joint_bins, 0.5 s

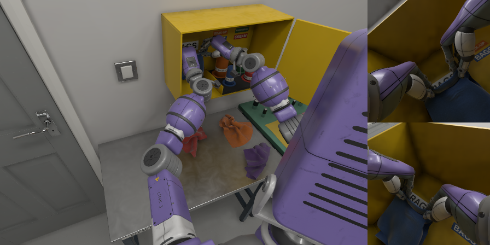R joints 98 29 -32 67 71 -33 -22, 773 -166 453, 75 34 -56, 47 32 82, 0, tips 17 41 125, 21 55 127, 5 54 124, -12 48 122. L joints 104 -3 -60 60 -33 -52 78, 772 -72 454, 94 0 -35, -35 0 -94, 0, tips 15 -38 126, 22 -52 126, 2 -49 126, -13 -46 122. Torso joints 429. Base. Camera 62 223 824, 65 -28 -70, -38 -93 2

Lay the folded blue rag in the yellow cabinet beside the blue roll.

124 129 126 128 127 126 133 0 128 128 128 128 128 128 128 128 128 128 128 128 134 133 107 129 147 121 138 0 128 128 128 128 128 128 128 128 128 128 128 128 128 128 128 128
